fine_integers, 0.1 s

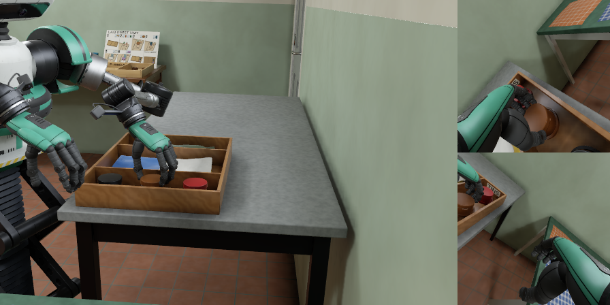R 443 -221 990, 1 1 -100, 94 33 1, 63, tips 15 8 125, 21 86 126, 3 86 125, -12 86 122, -27 88 109. L 462 65 902, 0 -1 -100, -100 1 0, 52, tips 15 -15 124, 21 -82 125, 4 -83 125, -13 -75 122, -27 -78 109. Base. Camera 1070 -822 1325, -39 86 -32, 91 42 3
44281,-22051,98998,18151,25601,154,6304,1501,771,12459,2142,8563,12564,337,8588,12483,-1231,8556,12203,-2728,8751,10940,46163,6522,90160,22024,-22234,102,5208,1503,-1523,12433,2141,-8188,12541,384,-8274,12525,-1285,-7546,12176,-2714,-7779,10883,0,0,0

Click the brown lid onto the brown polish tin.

44275,-22042,99004,18125,25612,136,6310,1546,710,12457,2138,8581,12563,340,8647,12484,-1234,8536,12202,-2717,8750,10940,46182,6517,89925,22023,-22237,107,3705,1728,-4683,11615,2021,-6110,12143,450,-7093,12234,-1285,-7513,12172,-2717,-7762,10884,0,12,-5
